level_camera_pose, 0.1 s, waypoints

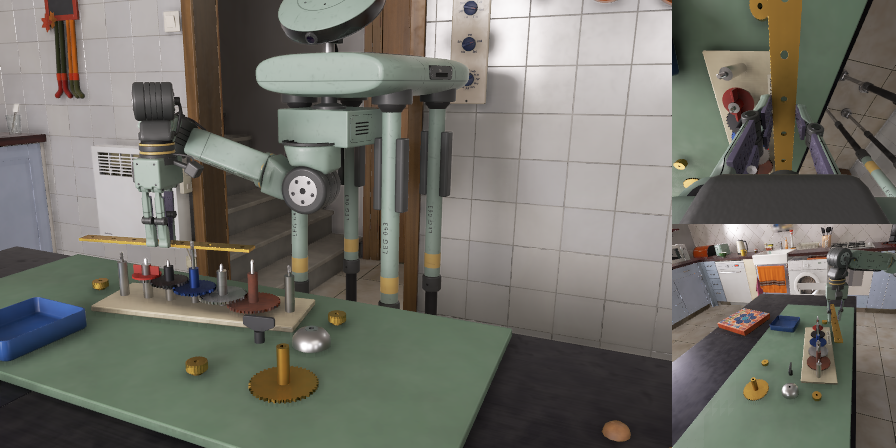R -324 274 1048, 0 100 0, 25 0 97, 29. Base. Camera 395, 0 24 97, 100 0 0
R419568512500600500525500597029 B500500500

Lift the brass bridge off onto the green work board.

R410581522500600500525500597000
